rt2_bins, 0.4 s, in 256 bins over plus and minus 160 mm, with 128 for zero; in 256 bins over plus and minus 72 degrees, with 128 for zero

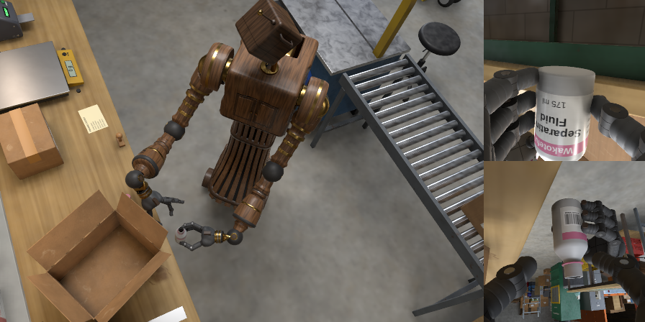R 667 -201 925, 23 66 -72, -95 33 0, 49, tips 0 -34 144, 23 101 130, 0 33 146, -23 101 130. L 685 -104 835, 30 -93 -20, 95 31 2, 44, tips 0 30 144, 23 -29 146, 0 -31 147, -23 -31 147. Camera 1238 115 2655, -49 -5 -87, -33 93 13

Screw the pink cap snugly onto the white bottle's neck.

0 116 66 125 103 135 124 155 128 128 128 128 128 128 128 128 128 128 128 128 129 128 128 128 128 128 196 128 128 128 128 128 128 128 128 128 128 128 128
